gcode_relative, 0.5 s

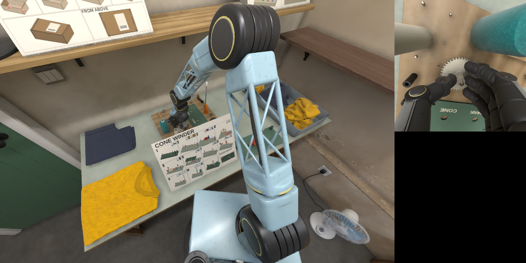R 621 380 829, 10 12 -99, 65 74 16, 13, tips 0 -19 176, 30 16 178, 0 18 178, -30 17 178. Base. Camera 13 210 1595, 59 5 -81, 9 -100 0

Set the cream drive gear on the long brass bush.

G91 G1 X0.3 Y0.1 Z1.5 A0.0 B0.0 C0.0 S0.0
M100 (thumb) 0.0 6.6 -4.1
M100 (index) 0.0 -2.4 -2.1
M100 (middle) 0.0 -3.0 -1.6
M100 (ring) 0.0 -2.7 -2.1
